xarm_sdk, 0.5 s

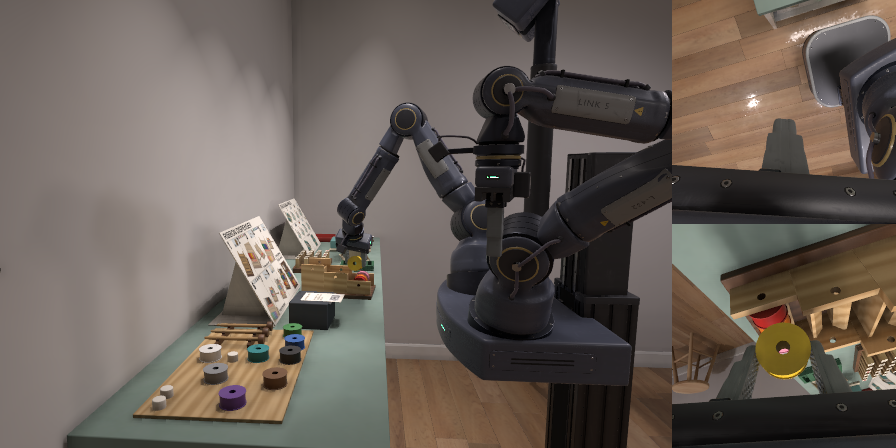R 399 -435 128, -3 -59 -81, 96 -24 14, 49. L 152 363 323, 0 0 -100, -34 -94 0, 0. Base. Camera 325 1040 444, 9 -99 -13, -100 -9 0
right.set_servo_cartesian([399.1, -435.5, 128.0, 170.2, 35.0, 70.3])
right.set_gripper_position(376)
left.set_servo_cartesian([151.7, 362.9, 322.6, 179.9, 0.1, -20.1])
left.set_gripper_position(0)
base.move(0.0, 0.0, 0.0)

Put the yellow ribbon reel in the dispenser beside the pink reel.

right.set_servo_cartesian([383.2, -501.5, 111.1, 169.0, 44.0, 77.4])
right.set_gripper_position(299)
left.set_gripper_position(3)
base.move(0.1, 0.0, 0.0)
